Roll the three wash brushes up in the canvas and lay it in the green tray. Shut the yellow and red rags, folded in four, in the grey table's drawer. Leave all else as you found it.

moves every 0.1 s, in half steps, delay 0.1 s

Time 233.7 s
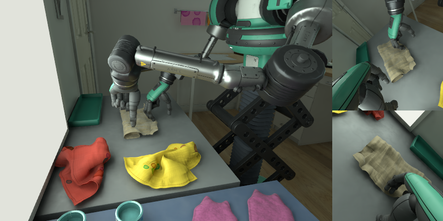C523 R497586438523597506407524473054t515512624i524581625m506581625r490540566l478539560e543551519 L477563383500600500525500403025t515481624i515426625m506457574r490460566l479461559e561523350

hold
R500496500t500498500i500502501m500503500
R500490500
R500482500i500502500
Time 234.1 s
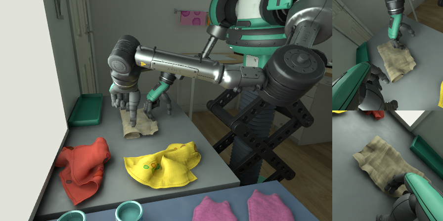C523 R497585438523597507407524473056t515512624i524582626m506582625r490540566l478539560e543551519 L477563383500600500525500403025t515481624i515426625m506457574r490460566l479461559e561523350

R500474500
R495474498
R488478497501500502500
R480488496500500504500
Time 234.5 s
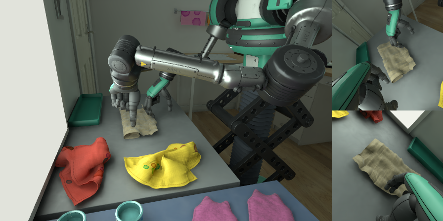C523 R496581438523597507407524473058t515511624i524584625m506584625r490540566l478539560e541550517 L477563383500600500525500403025t515481624i515426625m506457574r490460566l479461559e561523350

R473494495499500507500
R471498494497500508500m500499500
R471498494497500508500
R471498494497502508500
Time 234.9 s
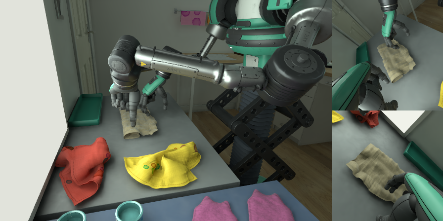C523 R491579437518598506406519473058t515510624i524584625m506584625r490540566l478539560e539549517 L477563383500600500525500403025t515481624i515426625m506457574r490460566l479461559e561523350

R469498495497502508500
R469500495497500508500
R471500494497500508500
R471498494497500508500
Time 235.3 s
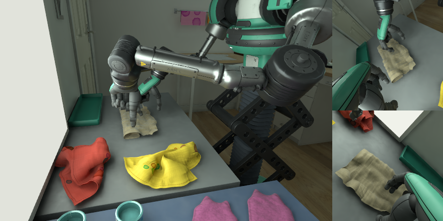C523 R484580436513599504405514473058t515510624i524584625m506583625r490540566l478539560e538549516 L477563383500600500525500403025t515481624i515426625m506457574r490460566l479461559e561523350

R471498494497500508500
R471498494497500508500
R471500494499502507500
R471500494499502507500
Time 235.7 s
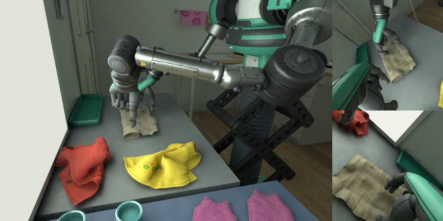C523 R477579435508600502404508473058t515510624i524584625m506583625r490540566l478539560e536548515 L477563383500600500525500403025t515481624i515426625m506457574r490460566l479461559e561523350

R471498494497500508500
R471498494497500508500
R470500497497500508500
R471502496497500508500
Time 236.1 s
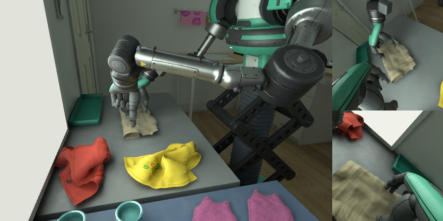C523 R471579433502600501404503474058t515510624i524584625m506583625r490540566l478539560e534547513 L477563383500600500525500403025t515481624i515426625m506457574r490460566l479461559e561523350

R473506495
R479514494499500503500
R485522496e495496498
R493526499e499498503
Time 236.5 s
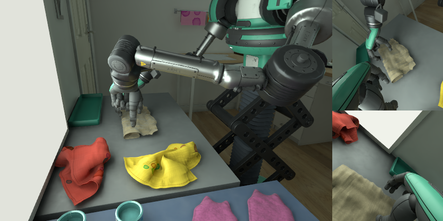C523 R465582432499600500404499474058t515510624i524584625m506583625r490540566l478539560e533546512 L477563383500600500525500403025t515481624i515426625m506457574r490460566l479461559e561523350

R498526501
R501522502
R500512500
R500506500
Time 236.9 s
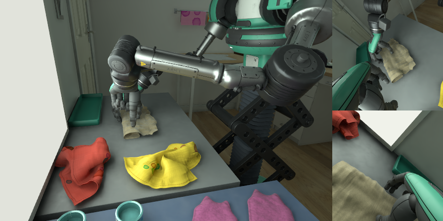C523 R465587433499600500404499474058t515510624i524584625m506583625r490540566l478539560e533546513 L477563383500600500525500403025t515481624i515426625m506457574r490460566l479461559e561523350

hold
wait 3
R500500500
R500502500
R500504500
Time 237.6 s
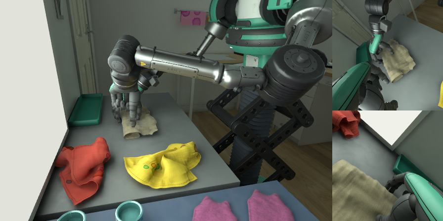C523 R465587433499600500404499474058t515510624i524584625m506583625r490540566l478539560e534546513 L477563383500600500525500403025t515481624i515426625m506457574r490460566l479461559e561523350

R500504500
R502504499
R500500500
hold
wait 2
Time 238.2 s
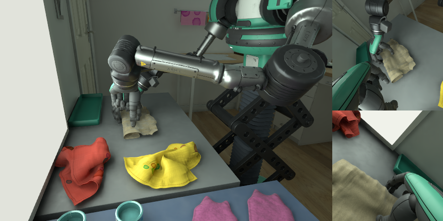C523 R465588432499600500404499474058t515510624i524584625m506583625r490540566l478539560e534546512 L477563383500600500525500403025t515481624i515426625m506457574r490460566l479461559e561523350

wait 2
Rt500503500i500497500m500497500
Rt500509500i500491500m500491500
Rt500512500i500488500m500488500
Rt500511500i500488500m500488500
Rt500510500i500488500m500488500
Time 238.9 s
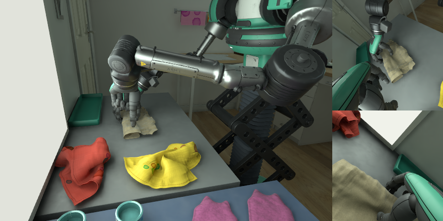C523 R465588432499600500404499474040t515518625i524573626m506573626r490540566l478539560e534546512 L477563383500600500525500403025t515481624i515426625m506457574r490460566l479461559e561522350

Rt500501500i500493500m500494500
Rt501507499i499496499m500496498r500500499l501500499
Rt501511498i499495499m500495498r500500497l501500497
hold
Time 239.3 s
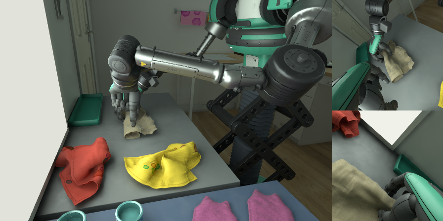C523 R465588432499600500404499474029t515523624i523567625m506567625r490540565l479539559e534546512 L477563383500600500525500403025t515481624i515426625m506457574r490460566l479461559e561523350

Rr500500497
Rr500500497l501500497
Rt501509498i500496499
Rm500495499r500500497
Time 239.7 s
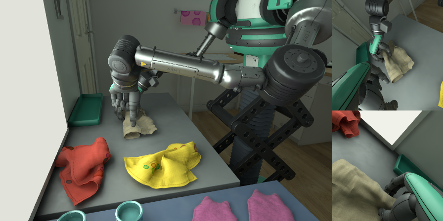C523 R465588432499600500404499474026t515524624i523566625m507566625r490540561l479539555e534546512 L477563383500600500525500403025t515481624i515426625m506457574r490460566l479461559e561523350

Rr500500497l500500498
R502498499l500500498
R502494499i500495499r500501497l500500498
R501492502l500501498
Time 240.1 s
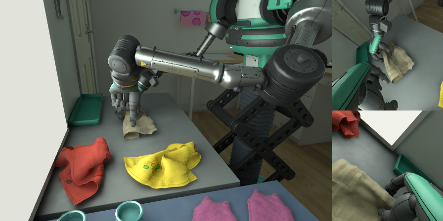C523 R465587432499600500404499474026t515524624i524565625m507565625r490540558l479539553e534546512 L477563383500600500525500403025t515481624i515426625m506457574r490460566l479461559e561523350

R500488500
R500486500i499496499m499496499r499501499
R500484500t500506499m499497499l500501499
R500482500r500502499
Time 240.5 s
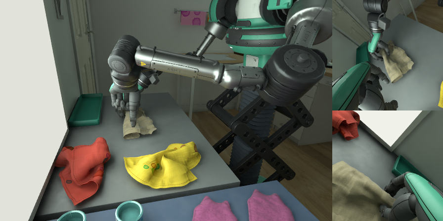C523 R465584433499600500404499474014t516532623i523561625m506561624r490541557l478541551e533546512 L477563383500600500525500403025t515481624i515426625m506457574r490460566l479461559e561523350

R500482500t500503500i500498500l500501499
R500484500t500503500m500498500
R500484500t500504500i500497500m500497500
R500488500t500505499i500497499r499501500
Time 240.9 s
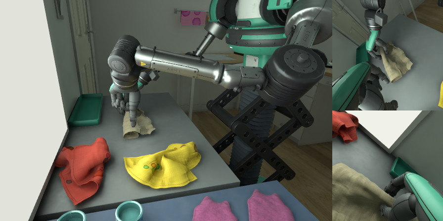C523 R465581433499600500404499474014t516532624i523561625m506560625r490543556l478542551e533546512 L477563383500600500525500403025t515481624i515426625m506457574r490460566l479461559e561523350

R500492500i500496499m500496499
Rt500506499m500496499
hold
Rt500507498i499496499
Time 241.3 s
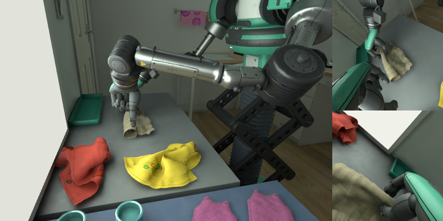C523 R465580433499600500404499474013t515531624i524559625m506560625r490543556l478542551e532546512 L477563383500600500525500403025t515481624i515426625m506457574r490460566l479461559e561523350

Rt500503499i500498500m500498499
Rt500502499r500499502l501499502
Rt500501500i500499500m500499500r500498504l501499504
Rr500498505l501499505
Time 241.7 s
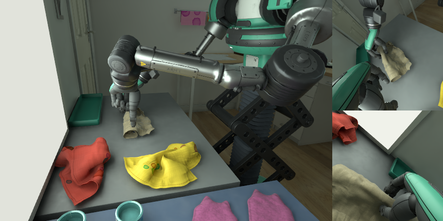C523 R465580433499600500404499474014t515531624i524559625m506559625r490542558l479541552e532546512 L477563383500600500525500403025t515481624i515426625m506457574r490460566l479461559e561523350

Rt500502500m500499500r500499504
Rl500499502
Rm500498500r500500502l500499501
Rt500507498i499497499m500496499r500500501
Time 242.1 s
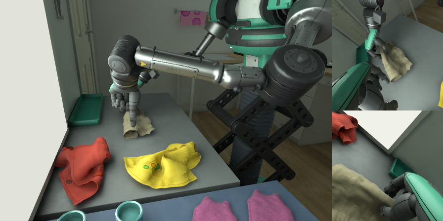C523 R465580433499600500404499474014t515531624i524559625m506559625r490541562l478540556e532546512 L477563383500600500525500403025t515481624i515426625m506457574r490460566l479461559e561523350

Rt500509498i499496499m500495498r500500498l501501498
Ri499495499
hold
Rt500510497m500495498r500501497l500501498
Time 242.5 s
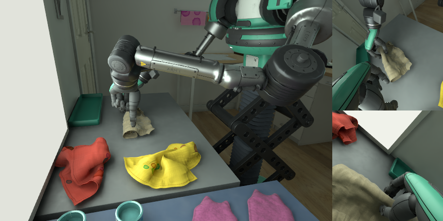C523 R465580433499600500404499474013t515531625i523558625m506558625r490541560l479540554e532546512 L477563383500600500525500403025t515481624i515426625m506457574r490460566l479461559e561523350

Rt500502500i501500500m500501500r500500499l500500499
Rt500506498i500498499m500498499r500499506l500499505
R500496500t500510497i499496498m500496498r500499504l501499504
R500492500t501511497i499495498r500501499l501500500
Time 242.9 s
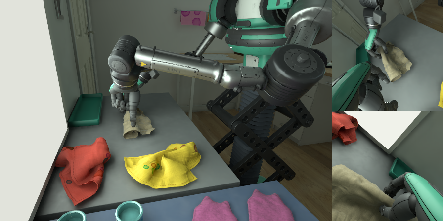C523 R465580433499600500404499474013t515531624i524559625m507559625r490540563l479540557e532546512 L477563383500600500525500403025t515481624i515426625m506457574r490460566l479461559e561523350

R498484501r500500497
R499480503r500500497
R498476505r500501497l500500498
R497472504r500501497l500500498
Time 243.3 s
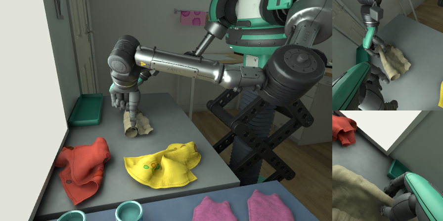C523 R465577433499600500404499474013t515531624i524558625m507559625r490541560l479540554e532545512 L477563383500600500525500403025t515481624i515426625m506457574r490460566l479461559e561523350

R497472504
R497472504r500501498l500501498
R497472504
R497474504
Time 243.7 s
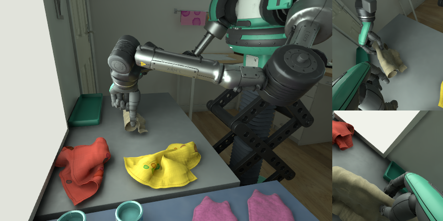C523 R464571434499600500404499474013t515531624i524558625m507559625r490542557l478541552e530544512 L477563383500600500525500403025t515481624i515426625m506457574r490460566l479461559e561523350

R497480504r499501499l500501499
R499486503
hold
R500496500
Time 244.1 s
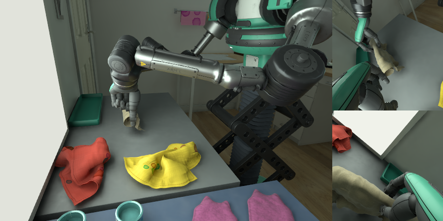C523 R464568434499600500404499474013t515531624i524558625m507559625r489543556l478542551e529544512 L477563383500600500525500403025t515481624i515426625m506457574r490460566l479461559e561523350

hold
hold
hold
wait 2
R497494504498502501500
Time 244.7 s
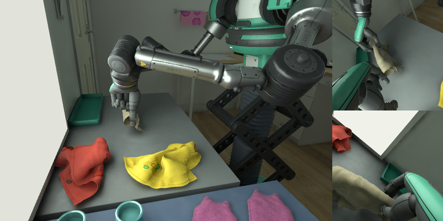C523 R463568434499600500404499474013t515531624i524558625m507559625r489543556l478542551e529544512 L477563383500600500525500403025t515481624i515426625m506457574r490460566l479461559e561523350

R492490506496502502500
R486482512495500504500
R481476516494500505500
R477470520492502506500
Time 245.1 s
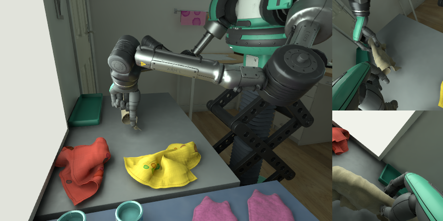C523 R461565436497600497403496474013t515531624i524558625m507559625r489543556l478542551e529543514 L477563383500600500525500403025t515481624i515426625m506457574r490460566l479461559e561523350

R475470521489502505500
R474472519489500505500
R472478520490500507500
R469482519493502508500
